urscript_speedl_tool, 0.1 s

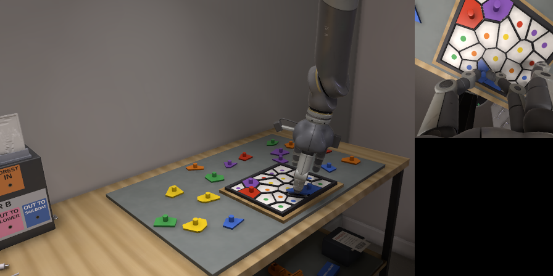R 230 424 853, -19 98 7, 38 0 92, 9, tips 0 -18 176, 30 111 168, 0 14 178, -30 111 167. Base. Camera 487, -1 32 95, 100 4 0

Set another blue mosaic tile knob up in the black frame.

speedl(in_tool([-0.002, -0.001, 0.010, 0.00, 0.00, 0.00]), a=5)
rq_move(255)
set_thumb([0.000, 0.000, 0.000])
set_index([0.000, 0.000, 0.000])
set_middle([0.000, 0.000, 0.000])
set_ring([0.000, 0.000, 0.000])
set_base([0.000, 0.000, 0.00])
